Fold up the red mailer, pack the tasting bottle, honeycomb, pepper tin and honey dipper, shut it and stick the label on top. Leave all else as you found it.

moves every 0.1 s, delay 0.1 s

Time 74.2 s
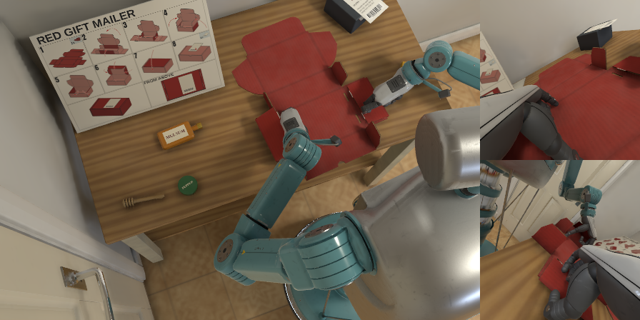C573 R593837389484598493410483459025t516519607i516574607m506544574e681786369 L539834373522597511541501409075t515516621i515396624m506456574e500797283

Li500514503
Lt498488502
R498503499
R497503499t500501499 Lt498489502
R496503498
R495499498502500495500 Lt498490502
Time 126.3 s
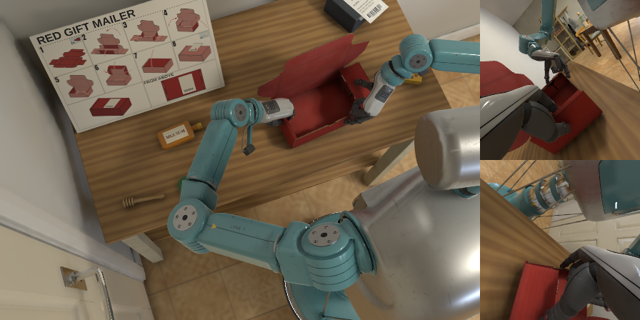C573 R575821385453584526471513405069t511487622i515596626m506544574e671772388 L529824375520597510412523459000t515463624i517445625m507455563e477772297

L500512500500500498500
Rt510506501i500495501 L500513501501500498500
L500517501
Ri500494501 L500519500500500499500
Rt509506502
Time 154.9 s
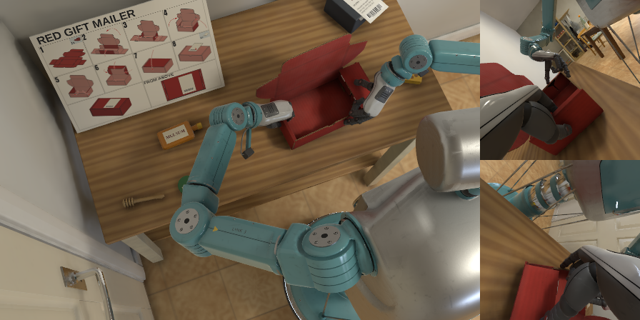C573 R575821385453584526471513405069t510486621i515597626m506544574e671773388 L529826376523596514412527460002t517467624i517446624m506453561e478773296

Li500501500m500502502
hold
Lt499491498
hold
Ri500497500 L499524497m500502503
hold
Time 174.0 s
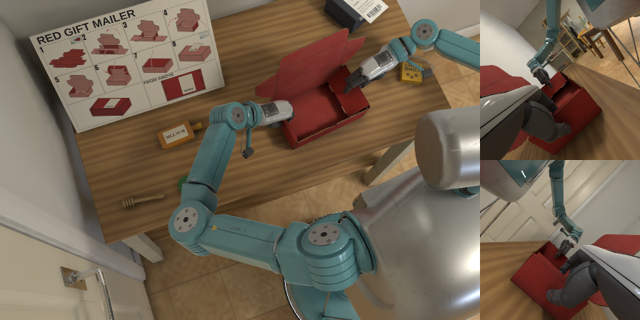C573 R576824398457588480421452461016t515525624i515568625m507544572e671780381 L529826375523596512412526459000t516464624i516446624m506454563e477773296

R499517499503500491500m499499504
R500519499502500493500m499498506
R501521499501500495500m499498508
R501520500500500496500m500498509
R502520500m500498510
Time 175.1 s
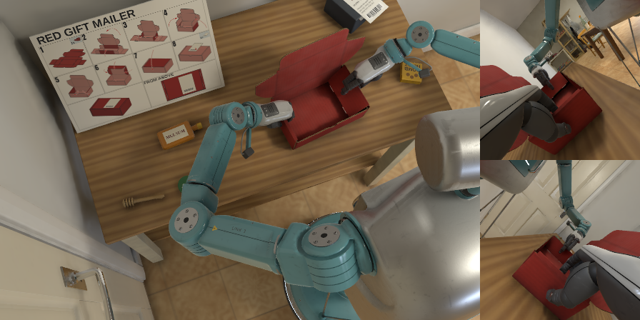C573 R575825398466593486417463458016t515525625i515569626m507543567e671778384 L529826375523596512413526459000t515464624i517446625m506453563e477773296

R503522500497499499500i500498499m499499515
Rm500499516
R502522500t500502500
Rm500500517
R502522500497500499500t500501500m499501507
R503518500495500502500t500500499i500499500m499501504
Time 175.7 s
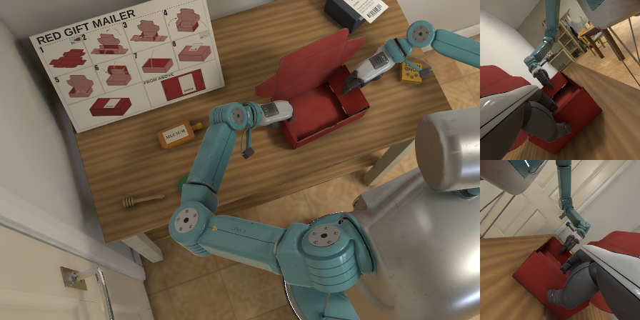C573 R575824398465592486418462458015t515525624i515569625m507542569e671778384 L529826375523596512413526459000t515464624i517446625m506454563e477773296

R504513501493500506500t500499500i500501500m500501501
R505508501493500508500m500500502
R505504501493500509500i500499500
R504500501493500510500t500501500
R503496501494499509500
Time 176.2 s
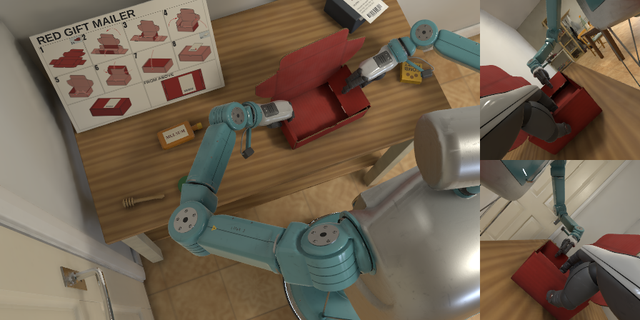C573 R576824398455587479422450461020t515524624i515572626m506545568e671781381 L529826375524596512413526459000t516464624i517446625m506453563e477773296

R501498500498500503500m500499501
R499503500502500495500i501496499e500493505
R498508499504500490500 Lt503474489
R497511499505500488500i501495499
R498514499505500490500
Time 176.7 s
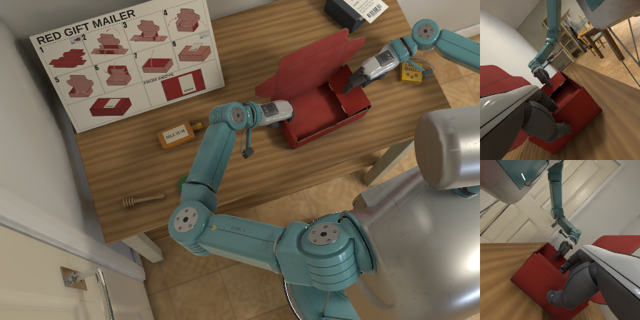C573 R576824398455586478423449462019t515524624i515572625m506543570e671780381 L529826375523596512413526459000t516464624i517446625m506454563e477773296

R499517500503500492500t501502500m500500506
R501519500501500495500t501506499i501495499m500499505
R501521500500500496500m500499504
R502521500t501506499i501495499m500499502
Rm500499502
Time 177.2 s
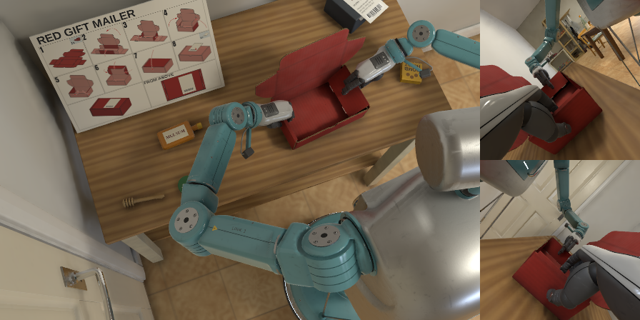C573 R575825398463592484418460459016t515526624i516568625m507546565e671778383 L529826375524596512413526459000t516464624i517445625m506454563e477773296

Rm500498501
hold
Ri500496500m500497501
R503520500498500499500t500504500i500497500
R503521501497500500500
R504521501497500501500t500503500i500498500m500497502
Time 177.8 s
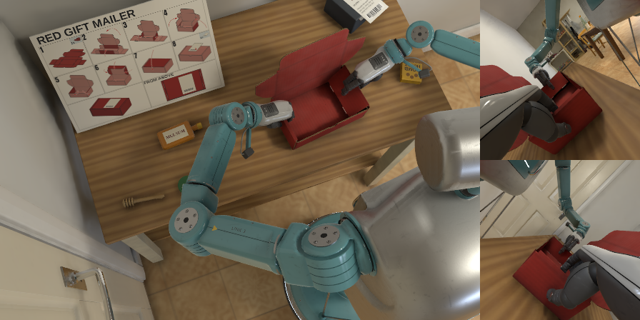C573 R575825397464592484418461458017t515526624i516568625m507547564e670778383 L529826375524596512413527459000t516464624i517445625m506454563e477773296

R504521501t500502500i500499500m500497503
Ri499500500m500497504
Rt500501500m500496505
Rm500496506
Rt500501500i501500500m500496507
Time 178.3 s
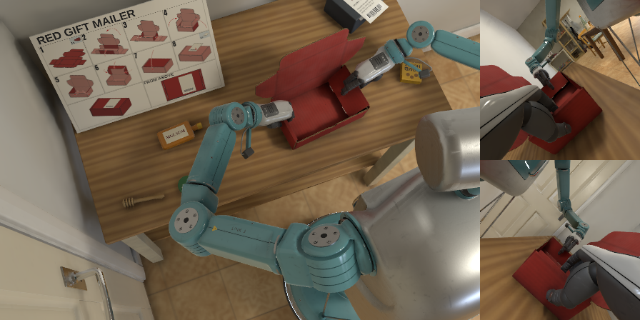C573 R575825398462591484419459458019t515525625i515569625m507547564e670779383 L529826375524596512413527459000t516464624i517445625m506454563e477773296

R504516501496500502500m500497508 Lt504474490
R505511501494500505500t500501500
R505507501493500507500i500499500
R504503501493500508500t500502500i500497500
R503499501494500509500t500503499i500495499
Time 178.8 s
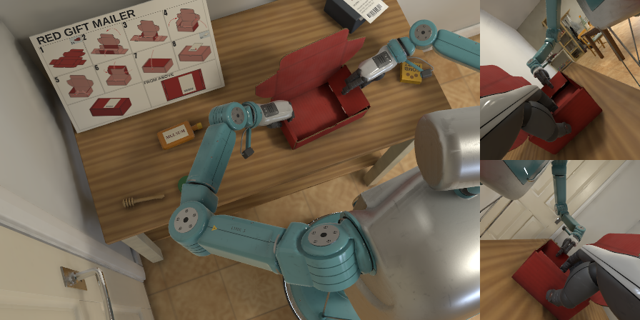C573 R576824398456588480422452460020t515524625i516572626m507546568e671780381 L529826375524596512413527459000t516464625i517445625m506454563e477773296

R502496501495500508500t500502499m500499501
R501499500498500502500i500497499
R499503500502500495500i500498500
R497508499505500489500t500505499i500495499e500490509
R497511499505500488500t501506499i501493499m500500498
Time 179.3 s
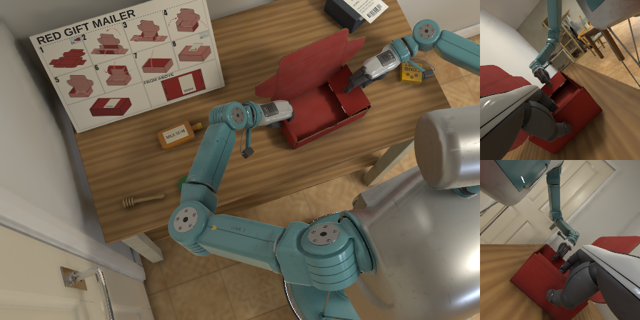C573 R576823398451584476425446462017t515525624i515571625m507544570e671782380 L529826375524596512413526459000t516464625i518445625m506454563e477773296

R498514499504500491500t500505499m500500498
R500518499502500495500
R501520500t500503500m500499499
R502522500t500501500i500498500
R502522500t500500501i500499500m500497502
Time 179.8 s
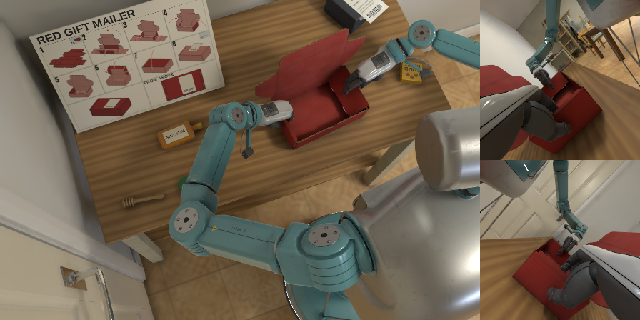C573 R575825398461590482419457459014t516528623i516567625m507547565e671779383 L529826375523596512413526459000t516464625i518445625m506454563e477773296

Ri499500500m500497504
Rt499500500m500497505
Ri500501500m500497506
Rm500497507
R503521500498500497500t499500500m500497508
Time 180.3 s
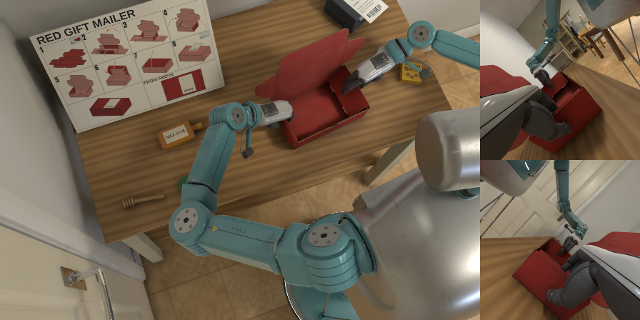C573 R575825398461591483419458459018t515525624i515569625m507547564e671779383 L529826375524596512413527459000t516464625i518445625m506454563e477773296

R502521500499500495500t500501500i500499500
R501521499500500494500t500503500i500496500m500497507
R501521499500500493500t500504499m500497505
R501521499500500493500
R501521499500500492500
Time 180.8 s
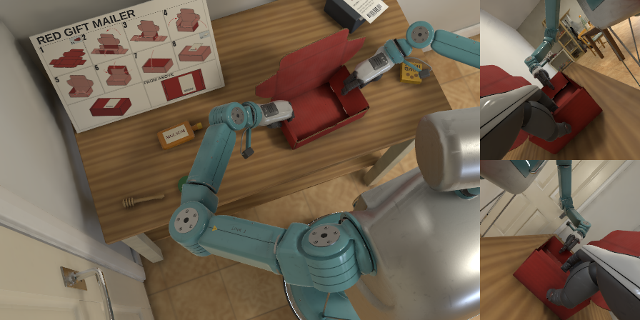C573 R575825398466593486417463458016t515526624i515568625m507546563e670778384 L529826375524596512413527459000t516464625i518445625m506454563e477773296

R501521499500500492500t500502500i500499500
R501521499500500493500t500501500m499498508
R502520499500500494500i500501500
Rt500501500m499499510
R503520500
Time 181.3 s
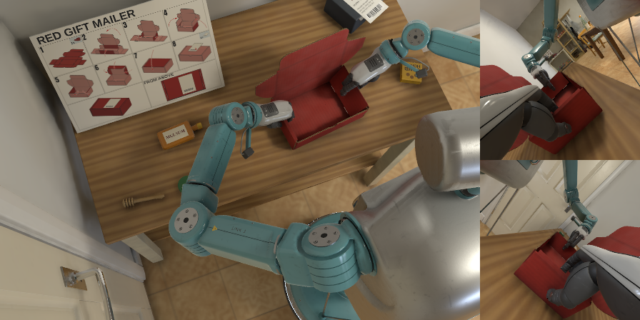C573 R574826398474596491414473457015t515526624i515567625m506545561e669775386 L529826375524596512413526459000t516464625i518445625m506454563e477773296

Rt500498500i500502500m500499510
Rt500497500m500499511
Rm500499513
Rm500499514
Rm500499515
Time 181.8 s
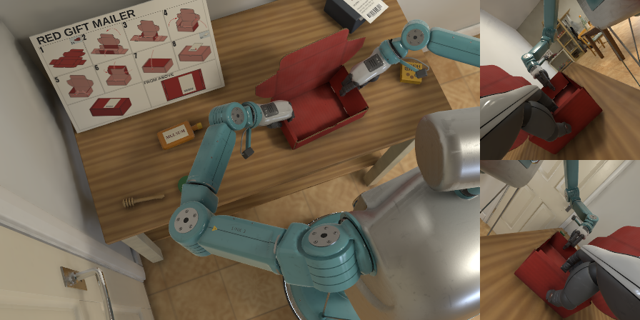C573 R574826398475596491414473457018t515524624i515569625m507545562e669775386 L529826375524596512413527459000t516464625i518445625m506454563e477773296

R499501502500500500500m499499516 L499501502500500500500
Rm499500517
Rm499501514
R499508499m499503514
Rm499504514
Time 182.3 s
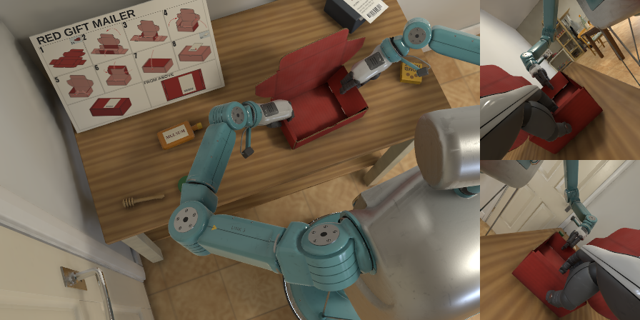C573 R574824398474596492414473457018t515523624i515570625m506542573e670775386 L529826376523597512412526459000t517464625i518445625m506454563e477773296

R500513498498499498500t500501500 L500502500
R501525495496499497500 L501503499499500499500
R502535494495499496500 L501505498498500499500
R503535494m500504512
hold
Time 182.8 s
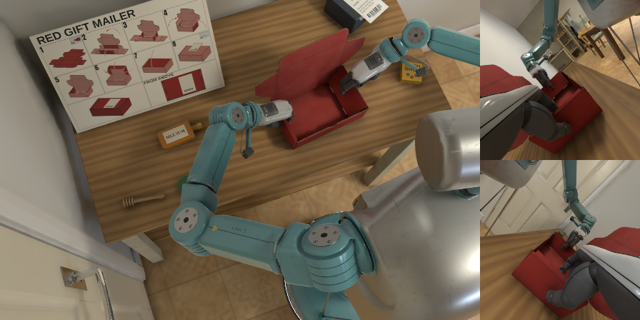C573 R574825398474596490414472457018t515524624i515570625m506543570e669775386 L529826375523596512413526459000t516464625i518445625m506454562e477773296

R500501502500500500500m500502516 L499501502500500500500
Rm499501517 Lt505475489
Rm499501512
Rm500498500 L500501500
Rm500498498
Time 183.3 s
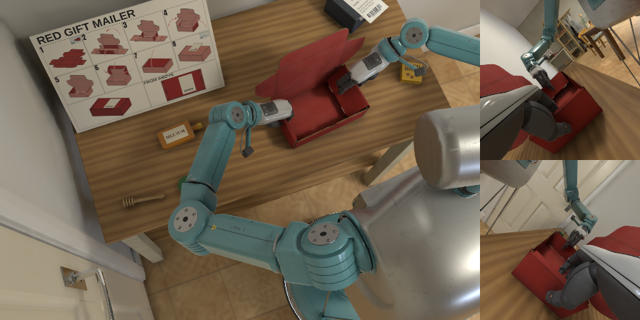C573 R574825399475596491414473457020t515523624i515570625m506546584e669776386 L529826376523597512413526459000t517464625i518445625m506454562e477773296

R501504500498500501500m500497497
R502502500496500503500m500498496
R504501501495500506500m500497496
R505500501494500509500t500503500m501497496
R506500501494500509500m501497496
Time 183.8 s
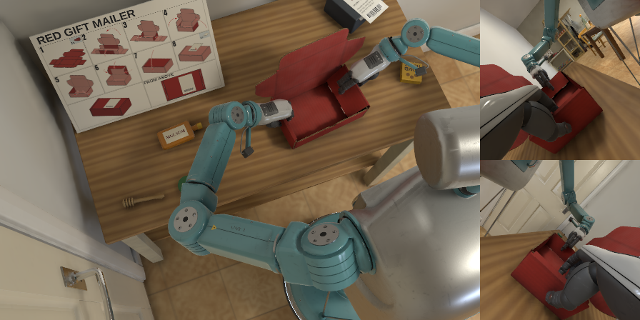C573 R574825398471595487415468458021t515522624i515570625m506545581e669777385 L529826376523597512413526459000t517464624i518445625m506454562e477773296

R505503500t500504500m501497495
R503507499498500501500t501505500
R503512499499500498500t501506499m500497494
R503516498500500497500t501507499
R503519498501500496500m500496495
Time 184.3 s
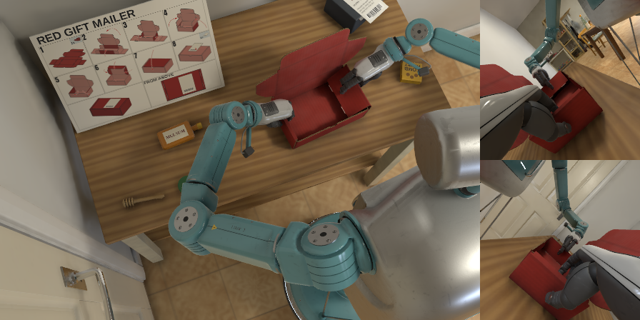C573 R574825398464592482418460460022t515521625i515571625m506545578e669779383 L529826376523597512413526459000t517464624i518445625m506454562e477773296

R504519499t501508499i499498500m500495496
R504518499m500495497
R505518499t501509499m500495497
Rt501510499m500494497 Lt504476490i504523488
Rm500495498
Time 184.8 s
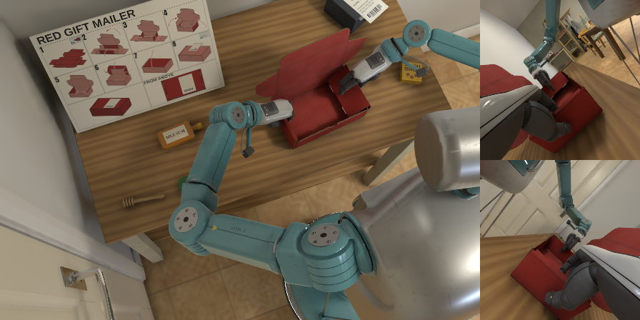C573 R574826398467593485417464458023t515521625i515570625m506547573e669778384 L529826376523596512413526459000t517464624i518445625m506454563e477773296

R505517499498501499500t501509499i501496500m500494500
R505511499500501496500t501517496i502485497m500497500
R505504498502500492500t502528492i504475492m500498499
R505502498502500492500t503533489i505470488m500500497e502490506
R505501498501501495500i504475489
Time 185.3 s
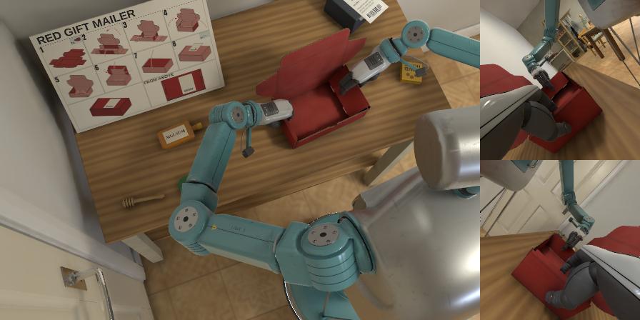C573 R574826398473596488414471458018t515523624i515565625m506547573e669777386 L529826376524596512413526459000t516464624i516445625m506454562e477773296

R504499500500501498500t504533488i503481492m500499496
R504499502500500499500i502486494m500499496
R504499503500500499500
R504499502500501499500i503484493
R505499502500501499500t503529489
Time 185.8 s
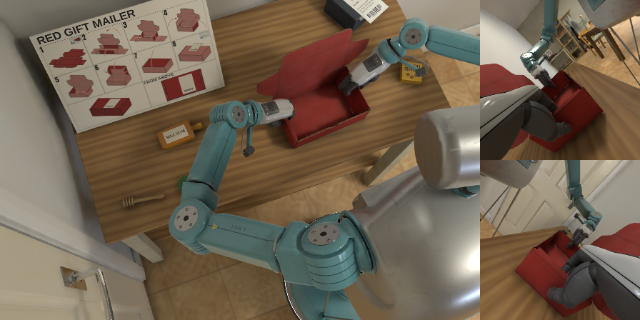C573 R576826397481598490412479457010t515529624i516556622m506551572e668774387 L529826376524596512413526459000t516463624i516445625m506454563e478773296

R505498502
R505497503499501502500
R504497503498501504500
R504502503498501504500 Lt504477491i505524488
R504508503498501504500
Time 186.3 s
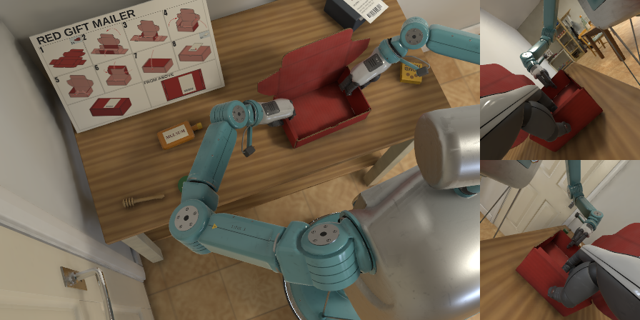C573 R576826397482598490412479457009t515530624i517556623m506552572e669774387 L530826376524596512413527459000t516463624i516444625m506454563e478773296

R504512503498501504500
R504516503498501504500
R504517503t503527489i503482491
hold
hold
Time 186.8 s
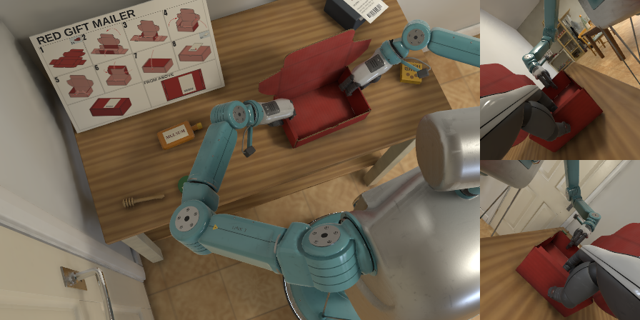C573 R576827397478597490413475457010t515530623i518555622m505554571e669775386 L530825376523596512413527459000t515463624i516444625m506454563e478773296

Ri496485492
hold
hold
R504515501t501523492i502487494 L496503499t504480492i504522489
R503515501t500518495i501492497 L497504500t504484494i504519492
